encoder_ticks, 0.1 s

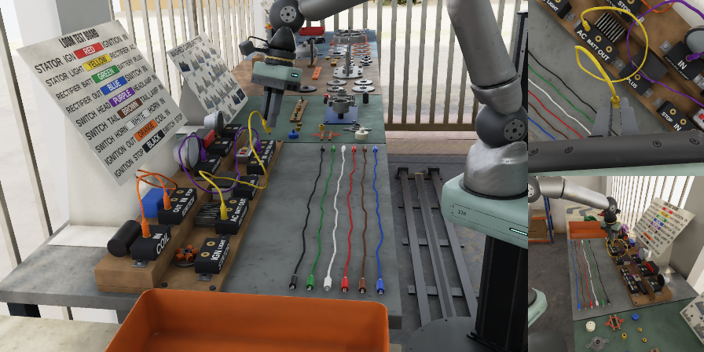R joints 33 17 -2 91 12 58 -38, 513 -291 189, 29 -1 -96, -4 -100 0, 10. Torso joints 425. Base. Camera 1241 560 527, -59 -71 -39, -75 65 -5
2427,2240,2020,3085,2181,2713,1612,10,425,0,0,2048

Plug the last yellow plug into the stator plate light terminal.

2380,2256,2028,3075,2187,2640,1696,0,425,0,0,2048
